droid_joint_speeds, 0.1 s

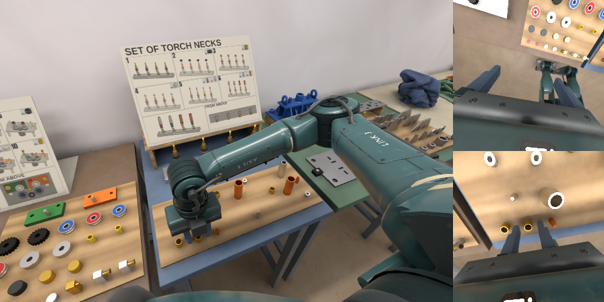R joints 80 29 -101 115 -105 80 -90, 353 -67 835, 0 0 -100, -2 -100 0, 35. L joints 5 107 11 124 113 -94 36, 314 364 1067, 0 0 -100, 0 -100 0, 110. Torso joints 378. Base. Head -24 41. Camera 106 -34 1315, 69 -31 -65, -41 -91 0

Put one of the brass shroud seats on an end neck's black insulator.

[-0.05, -0.01, -0.04, -0.02, -0.07, -0.04, 0.00, 0.68, -0.01, 0.01, 0.01, 0.00, 0.00, 0.01, 0.00, 0.00, 0.000, 0.000, 0.000, 0.00, 0.00, 0.00]
